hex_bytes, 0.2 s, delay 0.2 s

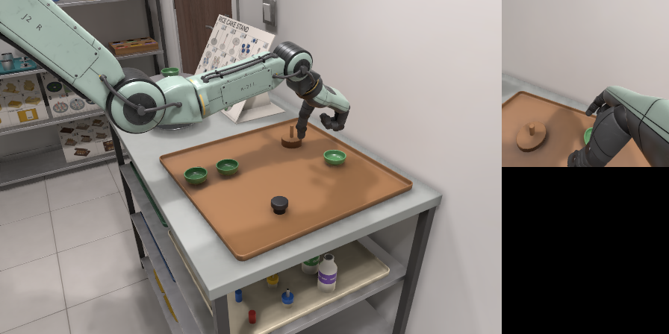R 167 471 973, -9 97 24, 94 0 35, 56, tips 19 5 149, 19 107 150, 8 52 90, -13 48 80. Base. Camera 562, -2 51 86, 100 3 0

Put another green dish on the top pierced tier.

76A84E84E800800800832800800800800800800800800800800800800800800800
